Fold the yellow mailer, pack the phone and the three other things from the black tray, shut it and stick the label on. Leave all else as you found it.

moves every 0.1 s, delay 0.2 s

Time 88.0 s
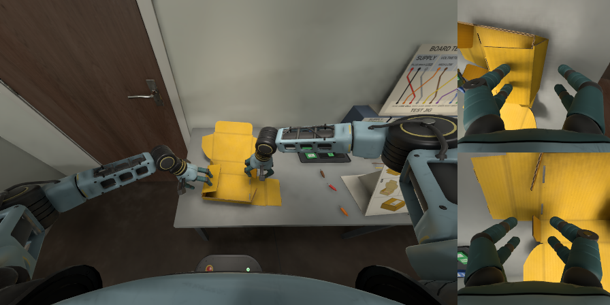C552 R538644333501600509400501510049t519468631i519532631m481532631r481468631e597555294 L477650324541591508409541501072t519545631i519456631m481455631r481544631e399581269 E500552

hold
hold
R500508500
R500517501 Li500501500
R500525501
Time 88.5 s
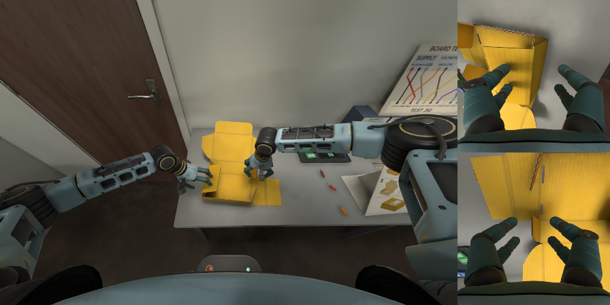C552 R537644333501600509400501510049t519468631i519532631m481532631r481468631e596555294 L477650324541591508409541501072t519545631i519456631m481455631r481544631e399581269 E500552

R501526501
R500518500
hold
hold
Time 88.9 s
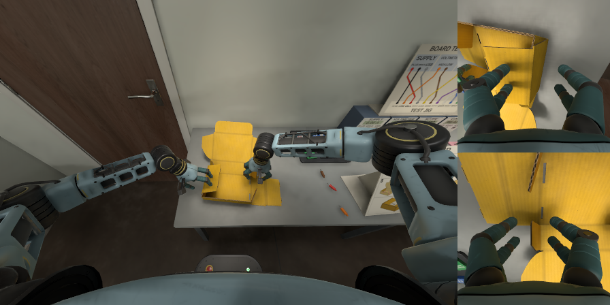C552 R537653333502600509400501510049t519468631i519532631m481532631r481468631e594560295 L477650323541591508409541501072t519545631i519456631m481455631r481544631e399581269 E500552

hold
hold
Rm500492501r500508501
Rm500487498r500513498 Li500501500
Rm500487497r500513497
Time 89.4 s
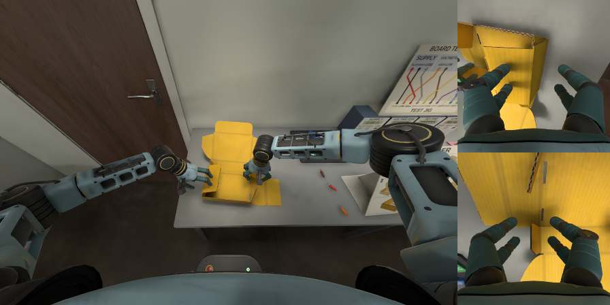C552 R537653333501600509400501510049t519468631i519532631m481531631r481469631e594560295 L477650324541591508409541501072t519545631i519456631m481455631r481544631e399581269 E500552

Rm500487497r500513497
Rm500487496r500513496
Rm500488495r500512495
Rm500488495r500512495
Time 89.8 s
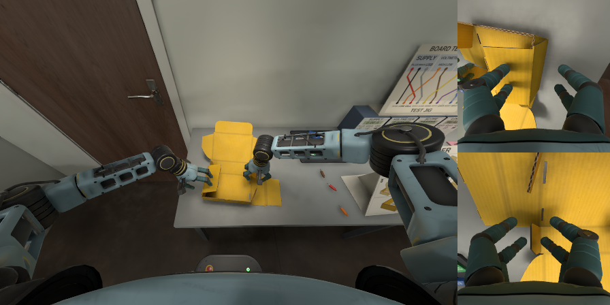C552 R537653333501600509400501510049t519468631i519532631m481514628r481486628e594560295 L477650324541591508409541501073t519545631i519456631m481455631r481544631e399581269 E500552

Rm500488494r500512494
Rm500489494r500511494
Rm500489494r500511494
Rr500511494 Li500501500
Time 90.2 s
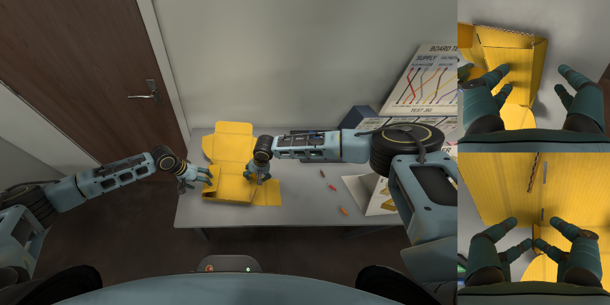C552 R537653333501600509400501510049t519468631i519532631m481508625r481492625e594560294 L477650323541591508409541501073t519545631i519455631m481455631r481544631e399581269 E500552

hold
hold
R499502494499500500500
R498505490
R496507486498500501500 Li500501501
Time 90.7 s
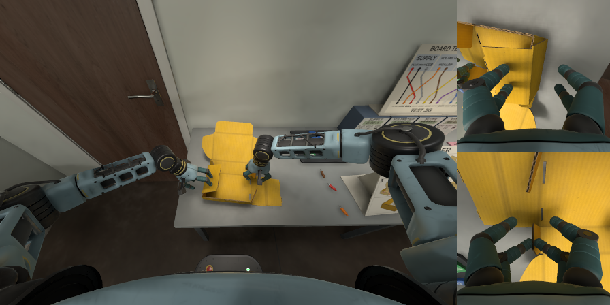C552 R537653333501600509400501510049t519468631i519532631m481507625r481493625e594560294 L477650323541591508409541501073t519545631i519455631m481455631r481544631e399581269 E500552

R496508485498500501500
R496510485497500501500
R496511486497500500500
R496513487497500500500 Li500502500
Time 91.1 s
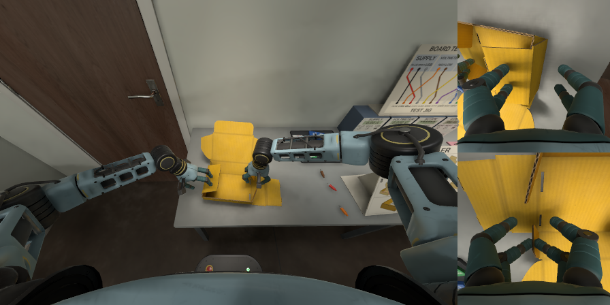C552 R536655329501600507400500510049t519468631i519532631m481507624r481493625e594562295 L477650324541591508409541501073t519545631i519455631m481455631r481544631e399581269 E500552

R496514487497499500500
R496514488497499500500e493507501
R496514490497500500500e493506501
Re494504501
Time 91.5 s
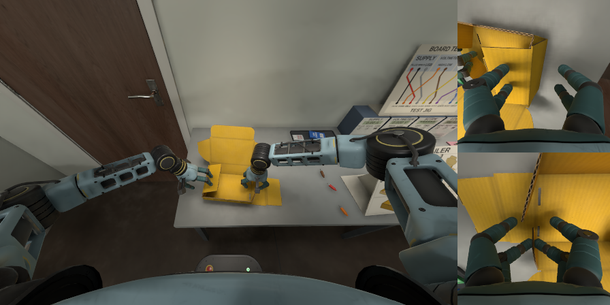C552 R534659325501600504400500509049t519468631i519532631m481507624r481493625e593564295 L477650324541591508409541501073t519545631i519455631m481455631r481544631e399581269 E500552

R499507496
hold
hold
hold
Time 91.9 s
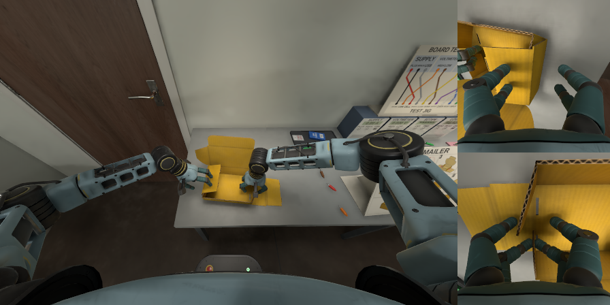C552 R533662323501600502400501510049t519468631i519532631m481507624r481493625e592566295 L477651324541591508409541501072t519545631i519456631m481455631r481544631e399582269 E500552

Rt500508500i500492500
Rt500511502i500494502 Li500499500
Rt500518497i500487497
Rt500520495i500487497
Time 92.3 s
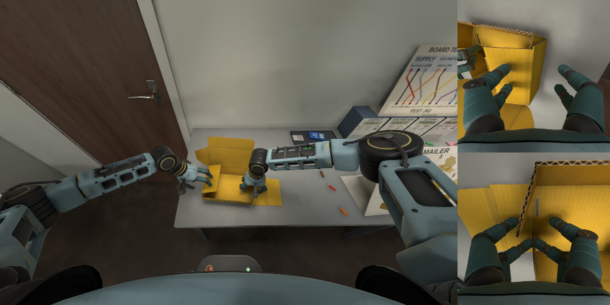C552 R533662323501600502400500510036t519475632i519527632m481507624r481493625e592566295 L477651324541591508409541501072t519545631i519456631m481455631r481544631e399582269 E500552

Rt500520493i500487496
Rt500517494i500487496
Rt500515494i500488495
Rt500514494i500488494
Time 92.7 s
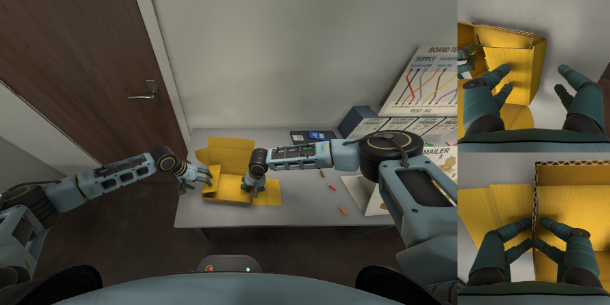C552 R533662323501600502400500510002t519496626i519514628m481507624r481493625e592566295 L477651324541591508409541501072t519545631i519456631m481455631r481544631e399582269 E500552

Rt500514494i500488495 Li500498500
hold
Rt500515491
Rt500517487
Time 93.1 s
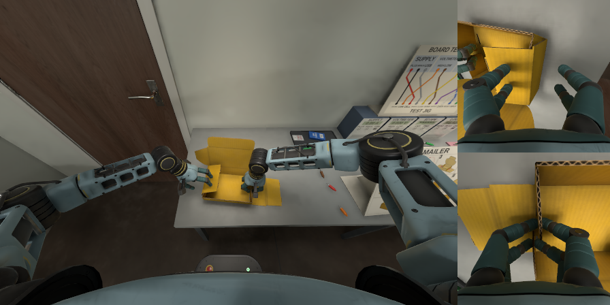C552 R533662323501600502400500510000t519502625i519515628m481507624r481493625e592566295 L477651324541591508409541501072t519545631i519456631m481455631r481544631e399582269 E500552

Ri500485494
hold
Rt500515489i500483493 Li500497500
R501501499503500500500i500482493
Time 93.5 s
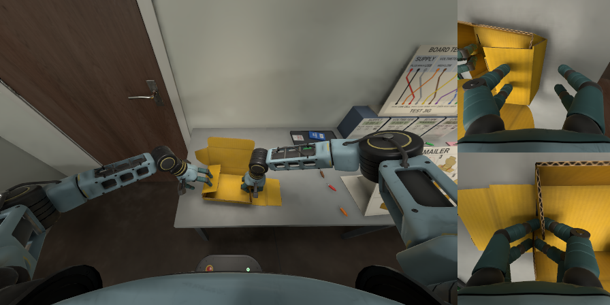C552 R533662323501600502400500510000t518504624i519517629m481507624r481493625e592566295 L477651324541591508409541501072t519545631i519456631m481455631r481544631e399582269 E500552

R501503499510500499500
R501505498515500498500
R501506497519500498500
R500507496520500498500
R500508495520500498500
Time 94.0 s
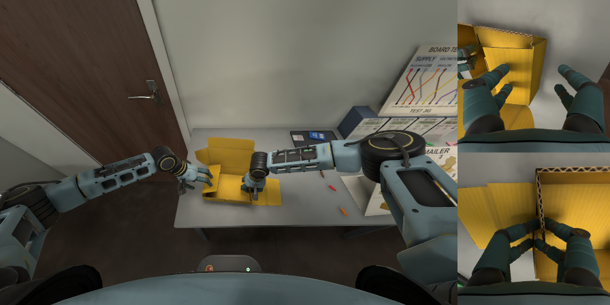C552 R534663323502599514400500510000t518505624i519518629m481507624r481493625e593565294 L477651324541591508409541501073t519545631i519455631m481455631r481544631e399582269 E500552

R500508495520500498500
R500509495520500498500e494513499
R500508496516500498500 Li500500501
R500506497510500498500
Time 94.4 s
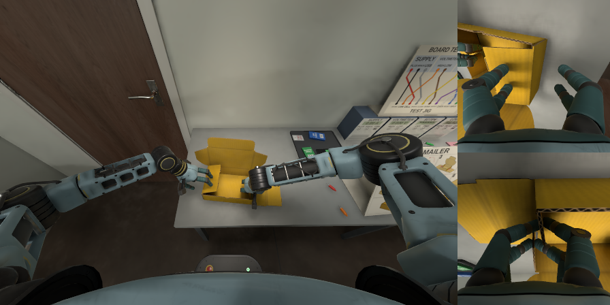C552 R534664323503593536400500510000t518506623i519519629m481507624r481493624e593568294 L477651324541591508409541501074t519545631i519454631m481455631r481544631e399582269 E500552

R500505497
Li500501500
hold
hold
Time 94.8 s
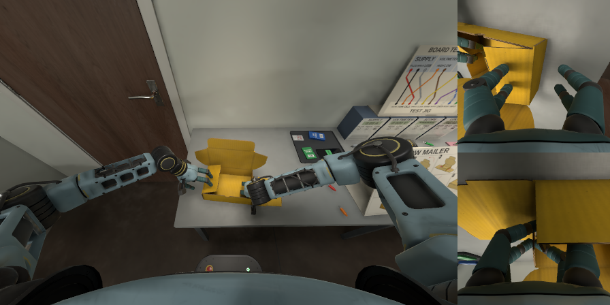C552 R533665323504588546400500510000t518506623i519520630m481507624r481493625e592570294 L477651324541591508409541501074t519545631i519454632m481455631r481544631e399582269 E500552

L509502509501504500500t500496493i500504496m500505493r500496493
R500505498501500499500 L517503518502508500500i500504495
L520506518502508501500t500495491i500506491m500505491r500495491
L517509510t500495492i500505491m500505492r500495492
L512511503t500494493i500505492m500505493r500494493
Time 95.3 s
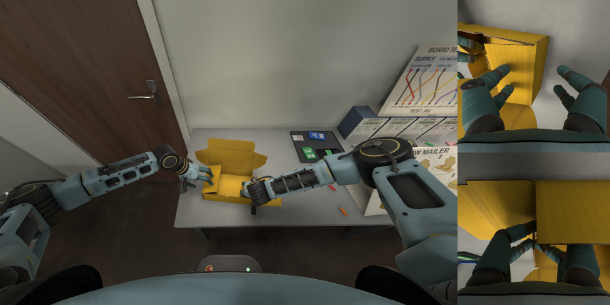C552 R533665323504588547400500510000t518506623i519520629m481507624r481493625e592570294 L481652328542591506409541508065t519540624i519459627m481460625r481540625e404584274 E500552

L510512499501500502500t500493493i500506493m500506493r500494493
L509512499501500504500t500493494i500507494m500506494r500494494
L508513499501500507500t500494495i500508494m500507494r500494494
L505515499502500513500t500495496i500507495m500506495r500494495
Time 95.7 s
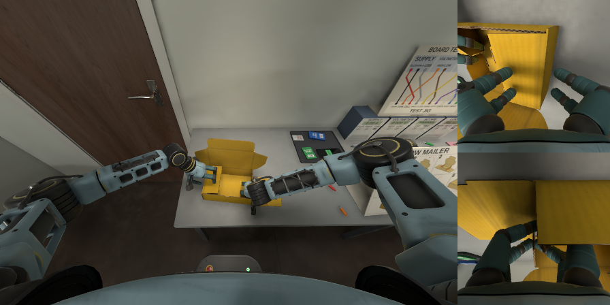C552 R533665323504588547400499510000t518506623i519520629m481507624r481493625e592570294 L484655329540591506409540510052t519533616i519464618m481466618r481534618e408586276 E500552

L502517500502500517500t500496497i500505496m500505496r500495496
L500516500502500516500t500501500i500504496m500503497r500497497
L498515501502500513500i500499500m500503497r500497497
L497512500502500510500i500498502m500503498r500500501
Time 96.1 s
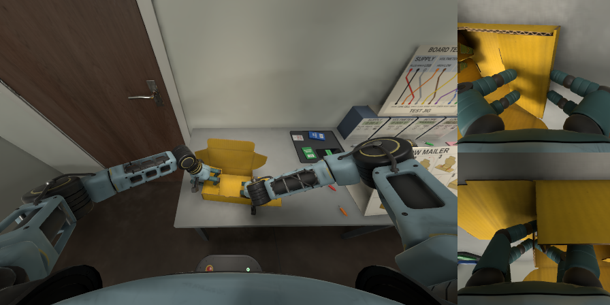C552 R533665323504588547400499509000t518506622i519520629m481507624r481493625e592570294 L485661329525597508404524510039t519527612i519472612m481473612r481527612e413587280 E500552

L496511500502500508500t500501501m500503498r500501501
L495510500501500507500m500504499
L495508500501500505500m500504499
L494506500500500504500t500497498i500505498m500503498r500496498
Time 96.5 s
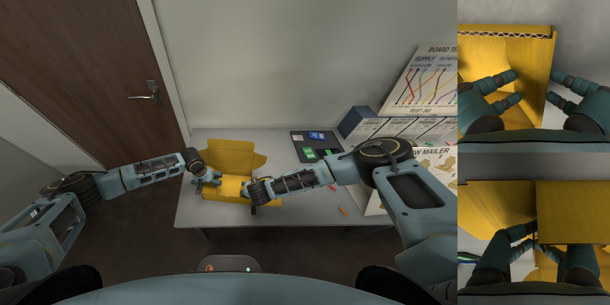C552 R533665323504588547400499509000t518506622i519520629m481507624r481493625e591570294 L484665329515598509402514511042t519529613i519470614m481476609r481527612e416588281 E500552

L494504500500499504500t500496498i500507497m500503498r500495498
L494504500r500495498
L495503500501500503500t500497499i500505497m500504499r500496498
Lt500498498i500504497m500505499r500497498
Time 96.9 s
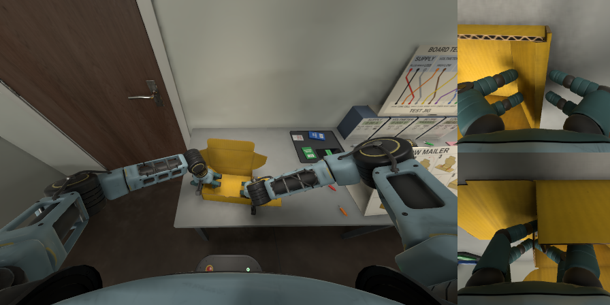C552 R533665323504588547400499509000t518506622i519520629m481507624r481493625e591570294 L482666329511599509401510510036t519526612i519474612m481478608r481524610e417588281 E500552

L497501500500500502500t500498498i500504497m500506499r500497498
Lt500497498i500505497m500506499r500497498
Lt500495497i500506496m500510498r500494497
L498500499t500495497i500506496m500510497r500494497
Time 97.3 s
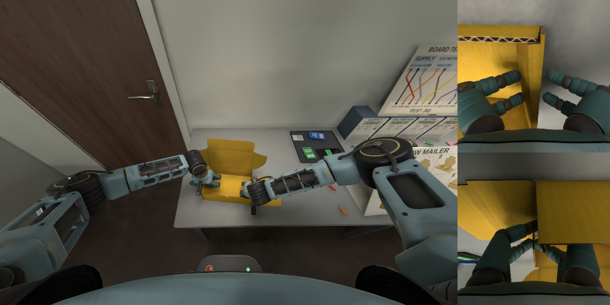C552 R533665323504588547400499509000t518506622i519520629m481507624r481493625e591570294 L481667329509599510401507510030t519523610i519477610m481480608r481521608e418588282 E500552

R500505498 L497501499499500500500t500496498i500506497m500510497r500494498
Lt500496499i500505498m500509496r500494498
L498500500499500500500t500496498i500505498m500509496r500494498
L499499500499500500500t500496499i500505499m500509496r500494498
